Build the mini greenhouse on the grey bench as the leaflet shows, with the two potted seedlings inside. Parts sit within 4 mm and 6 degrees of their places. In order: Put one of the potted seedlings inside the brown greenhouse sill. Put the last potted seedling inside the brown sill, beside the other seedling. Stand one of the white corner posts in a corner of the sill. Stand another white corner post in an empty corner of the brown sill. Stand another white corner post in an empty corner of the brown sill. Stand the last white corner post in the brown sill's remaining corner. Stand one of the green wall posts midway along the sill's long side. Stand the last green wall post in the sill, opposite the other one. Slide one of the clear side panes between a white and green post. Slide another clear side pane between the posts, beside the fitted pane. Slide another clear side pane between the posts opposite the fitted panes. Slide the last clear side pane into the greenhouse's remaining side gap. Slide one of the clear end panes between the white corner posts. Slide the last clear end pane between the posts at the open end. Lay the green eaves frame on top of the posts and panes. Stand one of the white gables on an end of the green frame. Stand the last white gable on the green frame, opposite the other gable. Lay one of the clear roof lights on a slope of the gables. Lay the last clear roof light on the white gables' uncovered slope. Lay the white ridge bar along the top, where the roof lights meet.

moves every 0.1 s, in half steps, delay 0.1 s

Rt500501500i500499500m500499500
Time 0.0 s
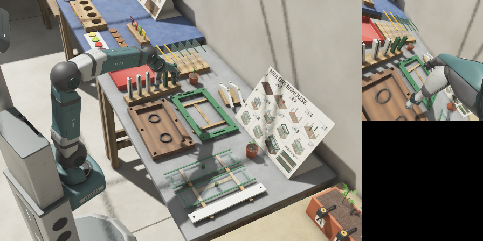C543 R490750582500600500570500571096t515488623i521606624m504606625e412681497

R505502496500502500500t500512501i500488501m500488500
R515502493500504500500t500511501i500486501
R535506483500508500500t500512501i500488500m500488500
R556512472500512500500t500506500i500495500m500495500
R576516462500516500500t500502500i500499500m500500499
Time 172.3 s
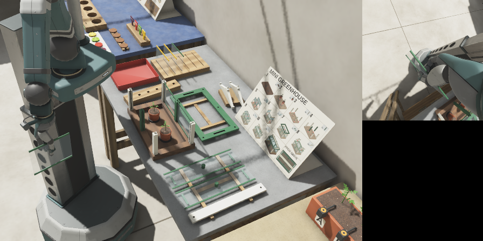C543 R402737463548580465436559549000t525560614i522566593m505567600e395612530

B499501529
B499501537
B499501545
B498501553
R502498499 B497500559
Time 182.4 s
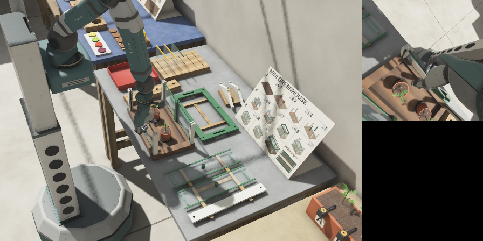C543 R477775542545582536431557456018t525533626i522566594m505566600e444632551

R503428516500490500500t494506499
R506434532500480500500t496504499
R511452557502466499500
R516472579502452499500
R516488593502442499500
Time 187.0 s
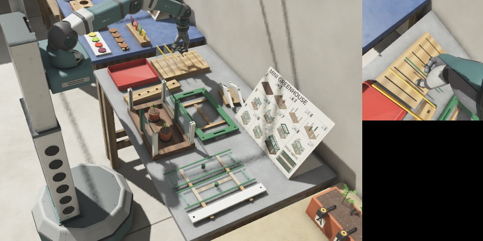C543 R499778690447580471570561538010t516541624i522566594m505566600e450683634

R497528499
R495514497
R495504497
R497498499
hold
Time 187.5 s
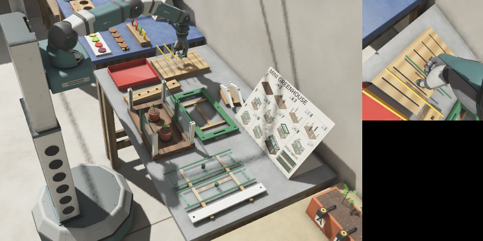C543 R498784690447580471570560539010t516541624i522566594m505566600e450687635

hold
Rt502510496
Rt503516493
Rt503516493
Rt503515492
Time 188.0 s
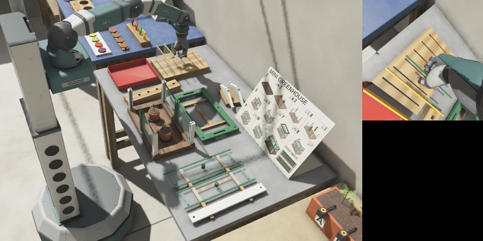C543 R498784689447580471570560539000t518552620i522566594m505566600e450687635

Rt503514491
Rt503514490
Rt503513490
Rt502512491
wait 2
R500496500
R500492500
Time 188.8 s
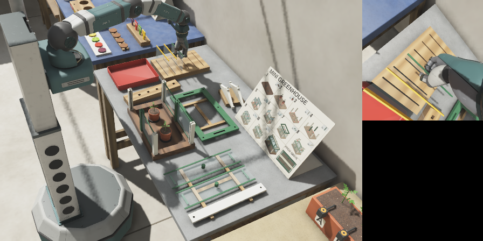C543 R498784689447580471570560539000t519560615i522566594m505568599e450687635

R501484502
R502476499
R502468499
R500460500
R499446496
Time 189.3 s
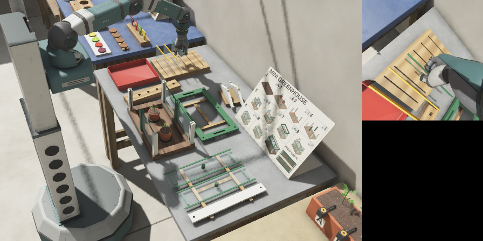C543 R498780689447580471570560539000t519560615i522566593m505568599e450683634

R495432491500498500500t506510492
R495416483
R492408475500498500500t506510493
R487412466500496500500
R482422455500494500500
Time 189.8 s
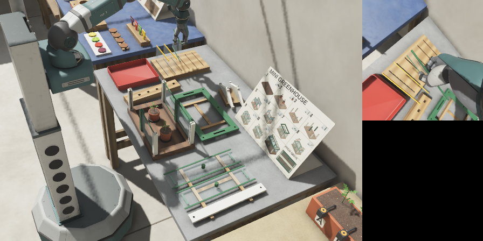C543 R497760686448580471570560540000t523561614i522567593m505568599e447665631

R477442438498494501500t503509494
R472460423498494501500
R468474409498492501500
R466482404498490501500
R464484402498492501500
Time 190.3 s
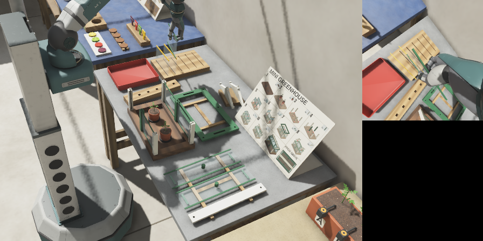C543 R490746668450580468567559544000t525561614i522567593m505567600e441641620

R464484402500492500500
R465486400500494500500
R465486400499494503500
R464484402
R464484402498496501500
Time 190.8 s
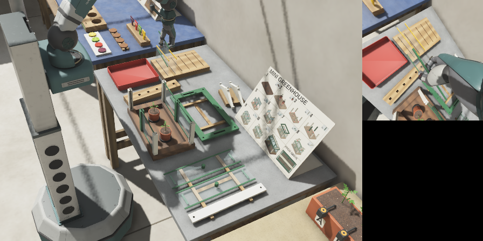C543 R480742641453581464565559548000t525561614i522567593m505567600e433626605

R464488402500498500500
R466490404
R466494404
R464498404499502503500
R464500404498504501500
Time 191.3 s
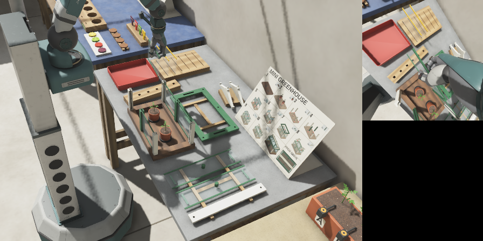C543 R470739615453581464564559549000t525561614i522567593m505567600e423616591

R465500406500506500500
R467500406500508500500
R467500406500510500500
R465502408501512502500
R467504412501514502500
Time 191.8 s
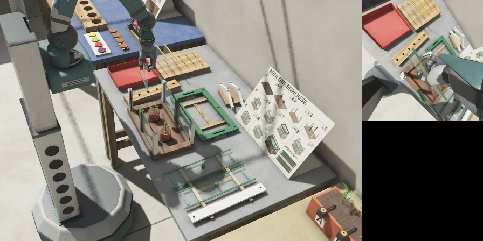C543 R460739590451581467568559544000t525561614i522567593m505567600e414611580

R473510427500512500500
R481518445500510500500
R492522467
R497520484500502500500
R500510494500502500500
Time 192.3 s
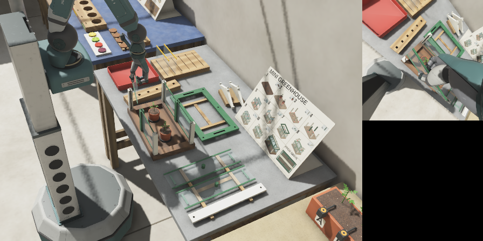C543 R453743573448580472571559537000t525561614i522567593m505567600e412610575

hold
R500500500
hold
hold
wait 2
R502500499500496500500
